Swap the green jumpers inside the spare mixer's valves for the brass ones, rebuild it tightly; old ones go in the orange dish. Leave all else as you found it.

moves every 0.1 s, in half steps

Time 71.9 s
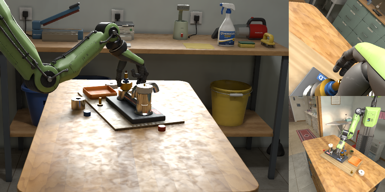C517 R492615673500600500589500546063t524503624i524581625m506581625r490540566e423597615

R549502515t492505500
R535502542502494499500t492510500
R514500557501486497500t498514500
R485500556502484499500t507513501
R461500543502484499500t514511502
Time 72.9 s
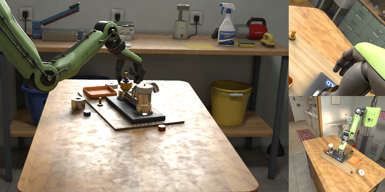C517 R489615678500600500585500552049t526517624i524581625m506581625r490540566e421598618

R482502471500504500500t494491501
R484502486t493496500
R492500498t494501500
hold
R501500502t497503500
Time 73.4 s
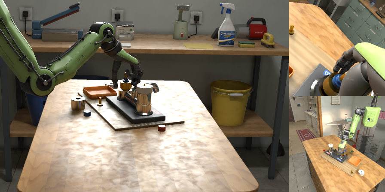C517 R486615674500600500586500550056t517510625i524581625m506581625r490540566e419600614

hold
hold
R511498507
R525498510500502500500
R539500499500508500500
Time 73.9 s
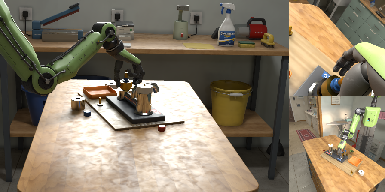C517 R488615675500600500587500550055t515511625i524581625m506581625r490540566e421598616

R544500485500514500500
R550500493t498507500
R549500515t499510500
R531502540502494499500t503510500
R507500554500488500500t506509500
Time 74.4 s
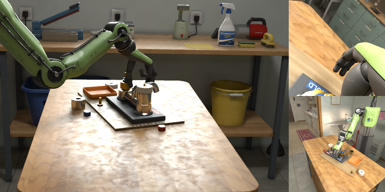C517 R499615676500600500589500546053t509513624i524581625m506581625r490540566e427593619

R476500550500484500500t508504500
R459500532500484500500t507499500
R451502504502488499500t504496500
R455500480t501494500
R472502461500504500500t499493501
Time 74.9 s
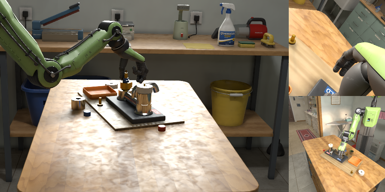C517 R490615682500600500583500555048t521518624i524581625m506581625r490540566e422596621

R489500451500512500500t495500501i500496500m500496500
R491500459500510500500i500495500m500495500
R484498474t494501500i500495500
R487498489t497502499i500500501m500501500
Rt499509499i500496500m500496500r500500499
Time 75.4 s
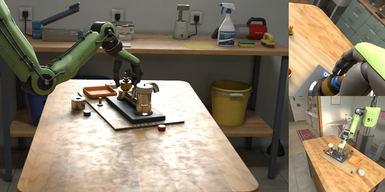C517 R487615674500600500586500551047t516514624i524576625m506577625r490540566e419600615

Rt500518497i499492499m500492498r500500497
Rt499504500i500494499m500495500r500500501
Rt499497501i500496500m500496501
R500500500t500502500i500498500m500500501r500500502
Rt501513497i500496499m500496498r500500498
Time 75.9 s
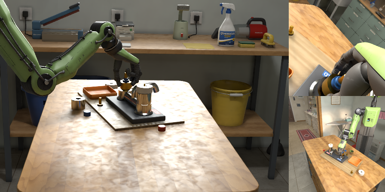C517 R486615674500600500586500551036t515520624i524571625m506571625r490540566e420599615

Rt502522495i499493498m500493497r500500497
Ri499492498m500492497r500500497
Rt502520495i499490498m499490497r500500497
Ri499489498r500500497
R501502502r500500497
